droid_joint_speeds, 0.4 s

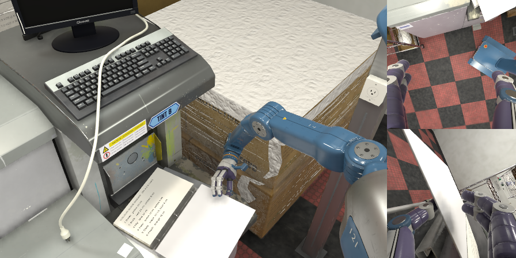R joints 78 51 55 60 -102 -134, 426 -419 841, 29 94 -19, 50 2 87, 32, tips 0 -25 146, 12 24 146, -12 24 146. L joints 172 8 77 2 -84 26, 530 246 1358, 18 -17 -97, -87 -48 -7, 126, tips 0 75 145, 12 -74 147, -12 -74 147. Torso joints 764. Camera 540 389 1938, -1 -73 -69, -100 3 -1

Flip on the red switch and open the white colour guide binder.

[-0.13, -0.05, -0.12, 0.09, -0.08, -0.16, 0.75, 0.000, -0.003, 0.000, 0.000, 0.000, 0.000, 0.000, 0.000, 0.000, 0.00, 0.00, 0.00, 0.00, 0.00, 0.00, 0.00, 0.000, 0.000, 0.000, 0.000, 0.000, 0.000, 0.000, 0.000, 0.000, 0.000]
